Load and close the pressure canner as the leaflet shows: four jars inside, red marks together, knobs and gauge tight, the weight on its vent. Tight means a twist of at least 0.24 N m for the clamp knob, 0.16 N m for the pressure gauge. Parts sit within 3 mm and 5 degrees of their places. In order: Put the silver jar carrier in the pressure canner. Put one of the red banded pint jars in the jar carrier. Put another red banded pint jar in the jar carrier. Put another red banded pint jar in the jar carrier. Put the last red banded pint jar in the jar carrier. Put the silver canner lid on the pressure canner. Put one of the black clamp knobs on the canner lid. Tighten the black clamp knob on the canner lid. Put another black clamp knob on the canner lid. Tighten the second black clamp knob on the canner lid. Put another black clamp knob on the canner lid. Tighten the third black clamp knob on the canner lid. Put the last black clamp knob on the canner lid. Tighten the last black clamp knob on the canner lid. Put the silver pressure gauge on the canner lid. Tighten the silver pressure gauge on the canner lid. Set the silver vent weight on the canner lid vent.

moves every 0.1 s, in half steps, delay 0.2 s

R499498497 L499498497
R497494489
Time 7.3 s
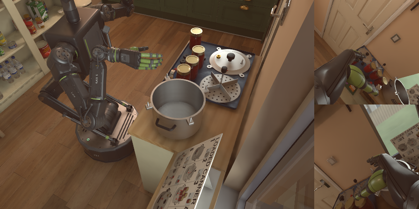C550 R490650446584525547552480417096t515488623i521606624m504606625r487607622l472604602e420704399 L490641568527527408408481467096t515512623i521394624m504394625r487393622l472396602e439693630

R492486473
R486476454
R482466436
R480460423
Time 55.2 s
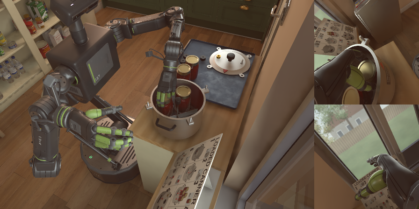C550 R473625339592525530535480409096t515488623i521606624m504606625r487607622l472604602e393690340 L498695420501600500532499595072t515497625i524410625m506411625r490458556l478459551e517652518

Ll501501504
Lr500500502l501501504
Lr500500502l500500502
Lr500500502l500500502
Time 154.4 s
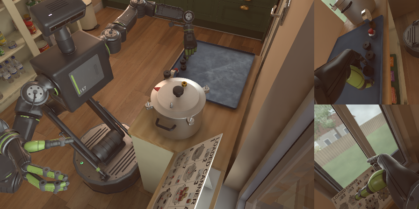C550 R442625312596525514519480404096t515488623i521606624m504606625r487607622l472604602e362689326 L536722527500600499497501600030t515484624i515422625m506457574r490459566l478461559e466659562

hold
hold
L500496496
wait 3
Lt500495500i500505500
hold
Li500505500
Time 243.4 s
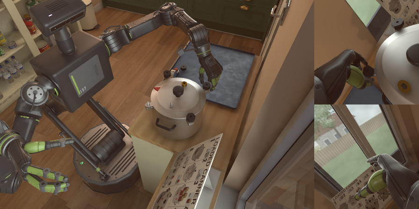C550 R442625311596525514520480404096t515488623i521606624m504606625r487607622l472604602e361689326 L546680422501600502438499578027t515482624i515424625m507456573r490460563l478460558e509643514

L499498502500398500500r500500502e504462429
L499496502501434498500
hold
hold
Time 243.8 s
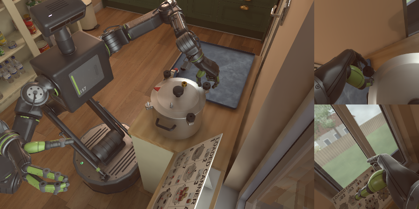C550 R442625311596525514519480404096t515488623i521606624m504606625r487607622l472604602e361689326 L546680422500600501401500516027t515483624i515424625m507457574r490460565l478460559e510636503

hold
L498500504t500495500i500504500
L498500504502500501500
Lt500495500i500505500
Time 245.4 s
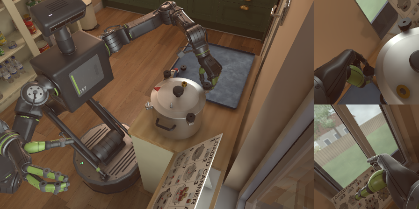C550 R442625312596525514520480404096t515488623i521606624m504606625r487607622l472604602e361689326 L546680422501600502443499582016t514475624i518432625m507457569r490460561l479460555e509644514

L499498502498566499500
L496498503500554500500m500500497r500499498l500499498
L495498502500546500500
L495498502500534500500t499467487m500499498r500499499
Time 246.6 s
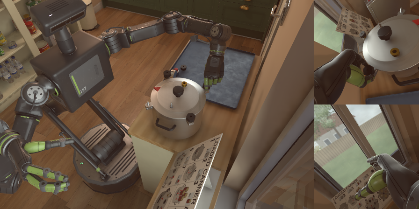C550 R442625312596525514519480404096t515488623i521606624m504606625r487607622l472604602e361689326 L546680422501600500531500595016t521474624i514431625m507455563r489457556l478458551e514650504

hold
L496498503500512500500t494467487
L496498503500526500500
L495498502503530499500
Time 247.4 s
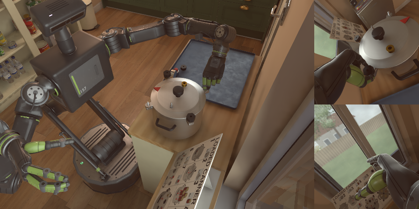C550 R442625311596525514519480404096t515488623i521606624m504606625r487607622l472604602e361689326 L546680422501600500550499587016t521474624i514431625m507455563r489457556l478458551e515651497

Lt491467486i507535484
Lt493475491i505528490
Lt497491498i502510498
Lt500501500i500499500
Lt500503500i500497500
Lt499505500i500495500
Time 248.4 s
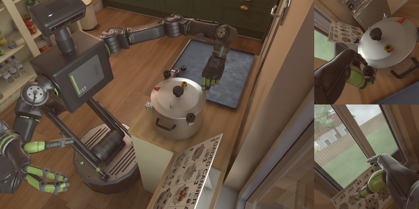C550 R442625311596525514519480404096t515488623i521606624m504606625r487607622l472604602e361689326 L546680422501600500553499585028t519482624i514423625m507456565r489458558l478459553e515651496

Lt499499500m500500505r500499504l500500503
Lt499499500r500500502l500500502
Lr500500502
Lr500501501
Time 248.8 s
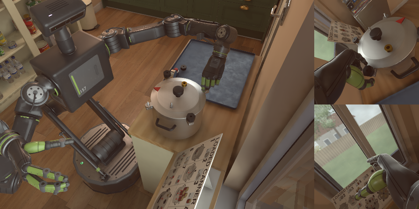C550 R442625311596525514519480404096t515488623i521606624m504606625r487607622l472604602e361689326 L546680422501600501553499585030t516484624i515423625m507457573r490458563l478460557e515651496

Lr500501501l501500501
Lr500501501
Lr500501501
Ll500501501
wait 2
L497484501
L497470501
L499456502
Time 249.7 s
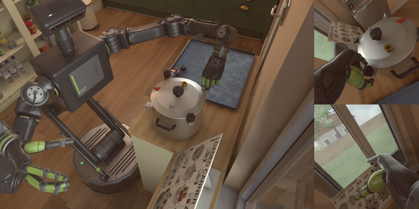C550 R442625311596525514519480404096t515488623i521606624m504606625r487607622l472604602e361689326 L546680422501600501553499585029t515484624i515423625m507457574r490460566l478461560e515651496

L499452502
L499460502
L497474501
L499488502
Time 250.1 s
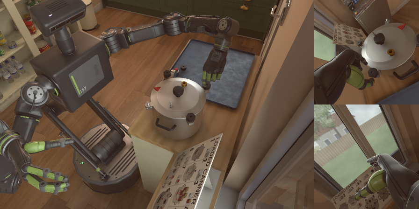C550 R442625311596525514519480404096t515488623i521606624m504606625r487607622l472604602e361689326 L546671422501600500553499585029t515484624i515423625m507457574r490460566l478461560e514647494

hold
hold
hold
B500499503
B500497513
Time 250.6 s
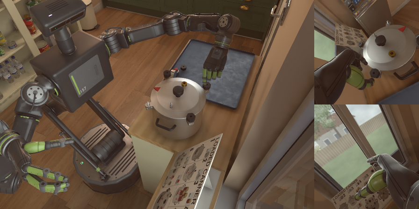C550 R442625311596525514519480404096t515488623i521606624m504606625r487607622l472604602e361689326 L546669422501600501553499585029t515484624i515423625m507457574r490460566l478461560e514646493

B500493528
B499489542
L497496501 B499486553
B500484562
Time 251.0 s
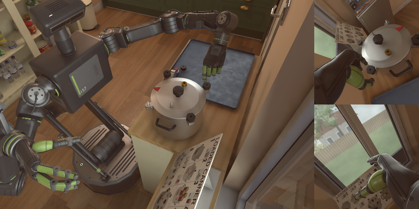C550 R447625313595525518523480405096t515488623i521606624m504606625r487607622l472604602e365689324 L546669427501600501549499587029t515484624i515423625m507457574r490460566l478461560e511646496

B500482569
L500500500502500501500 B499481573
B500481573
B500482571
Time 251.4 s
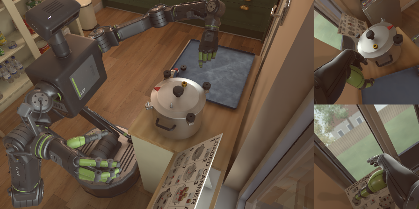C550 R470625319589525538543480412096t515488623i521606624m504606625r487607622l472604602e385689315 L543669452501600501530499595029t515484624i515423625m507457574r490460566l478461560e497646511

B500484564
B499486556
B499489544
B500492531
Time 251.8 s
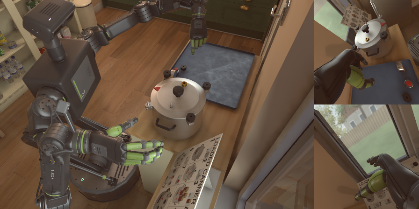C550 R490625331580525555560480422096t515488623i521606624m504606625r487607622l472604602e409689309 L535669476500600502510498600029t515484624i515423625m507457574r490460566l478461560e478646524

B500496517
L499498502
hold
hold
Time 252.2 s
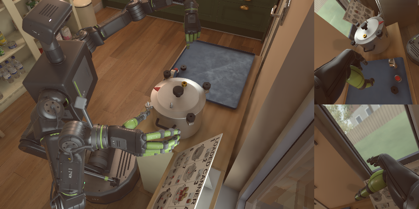C550 R498625337575525562566481427096t515488623i521606624m504606625r487607622l472604602e421689308 L531669485500600502501498600029t515484624i515423625m507457574r490460566l478461560e467646529

hold
hold
L498510508
L498526517500498500500
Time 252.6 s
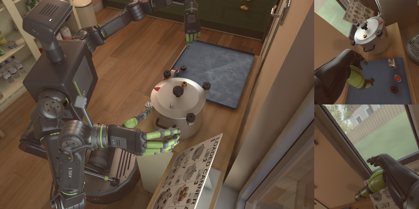C550 R498625337575525561566480427096t515488623i521606624m504606625r487607622l472604602e421689308 L531669485500600502502498600029t515484624i515423625m507457574r490460566l478461560e467646529

L497554526500494500500
L497576530498490499500
L498588533498488499500
L498590533498488499500
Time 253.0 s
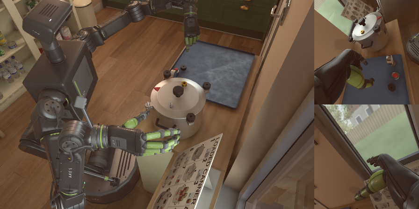C550 R498625337575525561566480427096t515488623i521606624m504606625r487607622l472604602e421689308 L530677489500600502499498600029t515484624i515423625m507457574r490460566l478461560e466649533

L496590532498488499500
L495588529499488497500
L497574526501490498500
L498558521500494500500
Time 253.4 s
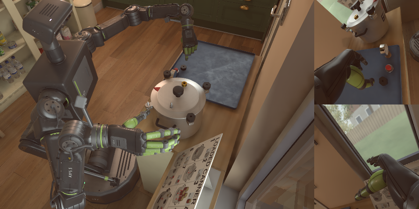C550 R498625337575525561566480427096t515488623i521606624m504606625r487607622l472604602e421689308 L530698495500600500490500599029t515484624i515423625m507457574r490460566l478461560e461659541

L499538515
L498522508
L498508504
hold
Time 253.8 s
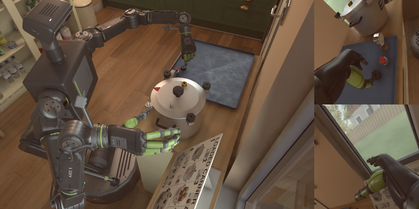C550 R498625337575525561566480427096t515488623i521606624m504606625r487607622l472604602e421689308 L530709499500600500486500599029t515484624i515423625m507457574r490460566l478461560e458665544

hold
hold
L496518503500498500500
L493536505
L494542506501498498500
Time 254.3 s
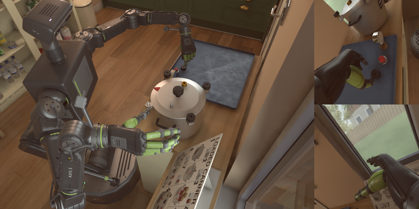C550 R498625337575525561566480427096t515488623i521606624m504606625r487607622l472604602e421689308 L530710500500600500486500599029t515484624i515423625m507457574r490460566l478461560e458666544

L496538503
L497530501
L497518501498500499500
hold
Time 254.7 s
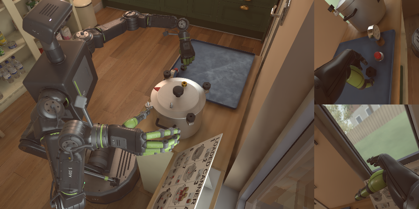C550 R498625337575525561566480427096t515488623i521606624m504606625r487607622l472604602e421689308 L530717500501600500484500599029t515484624i515423625m507457574r490460566l478461560e456669545

L500500500
hold
hold
Lt500495500i500505500
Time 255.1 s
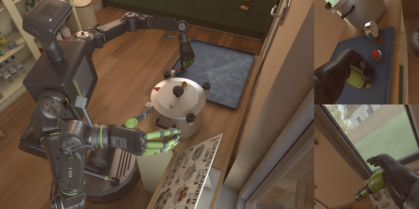C550 R498625337575525561566480427096t515488623i521606624m504606625r487607622l472604602e421689308 L530721500501600499484501599029t515484624i515423625m507457574r490460566l478461560e456670545

hold
Li500505500
Lt500496500i500505500
hold
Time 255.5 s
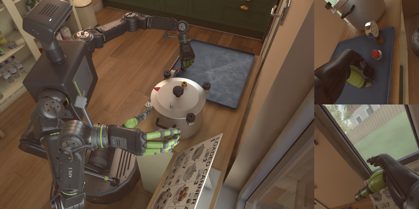C550 R498625337575525561566480427096t515488623i521606624m504606625r487607622l472604602e421689308 L530721500501600499484501599023t515480624i515427625m507457574r490460566l478461560e456671545

Lt500497500i500505500
L497498501i500504499
L497496501t500491498i501510498m500500498r500499498l501499498
L497488501t501484496i502515496m500500497r500500497
L497474501t501483496i502515496m500500497r500500497l501500497
L497452501500498500500t501482496i502517495m500500497r500500497l501500497
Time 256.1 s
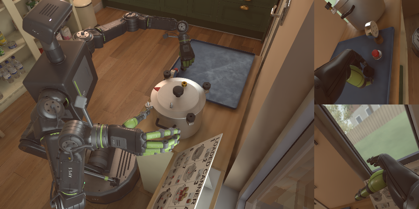C550 R498625337575525561566480427096t515488623i521606624m504606625r487607622l472604602e421689308 L530721500501600499484501599019t515478624i515431625m507457574r490460565l479461559e456670545

L498430499500496500500t501488498i502512497m500500497r500500497
L497412496500490500500t501493499i501507499m500500497r500500497l500500498
L494400494499482502500m500500497r500500497l500500498
L492398486499474502500m500500497l500500498e485458510
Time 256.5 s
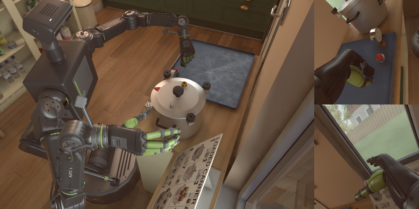C550 R498625337575525561566480427096t515488623i521606624m504606625r487607622l472604602e421689308 L530712500501600499483501599018t515477624i515431625m507457570r490460562l479460556e456667545

L488404480500468500500m500500497r500499498l500499498
L484416471500464500500
L482426463500464500500t500491498i501509498m500499498r500499499l500499499
L479436455500464500500t500490498i501511498r500499499l500499499
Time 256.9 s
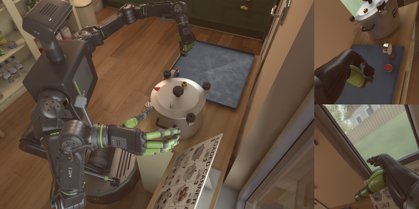C550 R498625337575525561566480427096t515488623i521606624m504606625r487607622l472604602e421689308 L528691498501600500465500594019t515477624i515431626m507457566r490460559l479460553e453659548

L476444448499464502500t500488498i501513497
L471452441499464502500t501486497i502514496m500499499r499499499l500499499
L468462437500464500500t501484497i502515496r499499499
L466470432500464500500t502482495i503517495e506470489
